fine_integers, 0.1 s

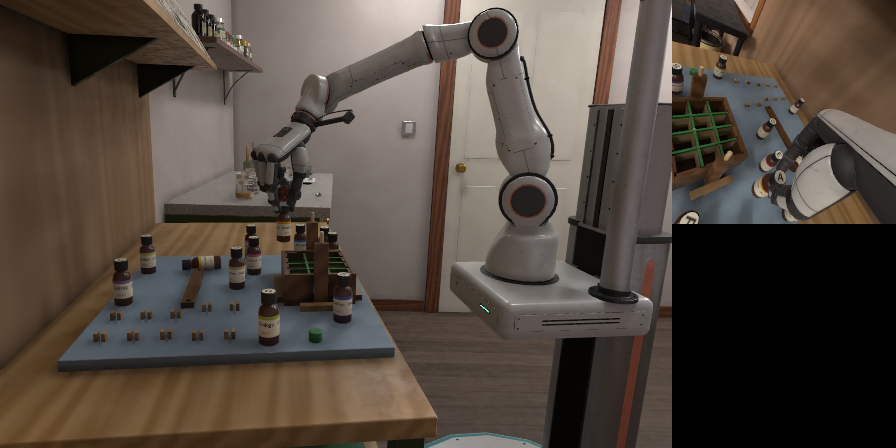R 599 -120 172, 0 0 -100, 79 61 0, 7, tips 21 44 176, 23 83 178, 9 62 92, -14 58 81, -31 58 73. Base. Camera 626 1004 365, -13 -97 -21, -99 13 2
59872,-11980,17187,13804,28191,24,742,2105,4386,17646,2275,8329,17797,937,6188,9159,-1411,5836,8115,-3052,5821,7349,0,0,0

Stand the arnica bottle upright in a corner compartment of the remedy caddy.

59277,-6920,19515,13800,28248,-2,0,2298,6142,17162,2528,6693,17225,937,6388,8959,-1411,6036,7915,-3052,5921,7249,-10,8,-2
